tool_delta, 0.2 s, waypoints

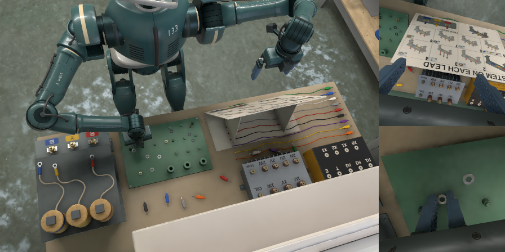R -80 1194 411, 0 100 1, 94 0 34, 15. L 366 806 543, 0 100 0, 97 0 25, 110. Base. Camera 1987, 11 92 38, 99 -11 0

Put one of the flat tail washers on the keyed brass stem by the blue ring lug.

R500495474499499500496 L500500500 B500500500
